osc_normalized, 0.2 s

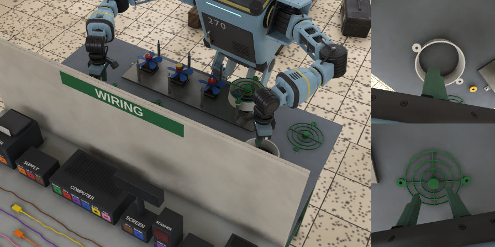R 585 -323 80, 0 0 -100, 93 36 0, 49. L 528 418 147, 0 0 -100, -75 -67 0, 0. Base. Camera 1610 856 1445, -56 -40 -73, -59 81 1

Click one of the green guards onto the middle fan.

[0.000, 0.000, 0.000, 0.000, 0.000, 0.000, 0.11, 0.011, 0.061, -0.050, 0.000, 0.000, 0.042, 0.53, 0.000, 0.000, 0.000]
